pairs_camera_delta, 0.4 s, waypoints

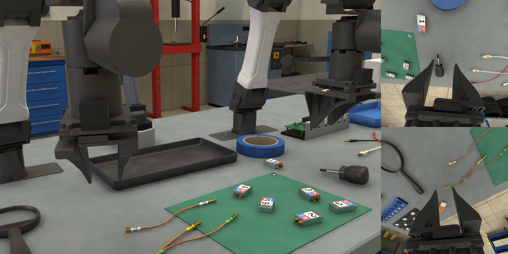R -111 60 522, 2 96 27, 99 -6 16, 35. L 266 -12 815, 1 97 25, 85 -13 51, 47. Camera 298, 0 -97 -25

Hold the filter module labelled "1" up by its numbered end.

R: position x=+71 y=+10 z=+32 rotation rx=-0.3 ry=+26.0 rz=+7.6 grip=-10 | L: position x=-69 y=+16 z=+19 rotation rx=+0.1 ry=-1.8 rz=-0.9 grip=-4
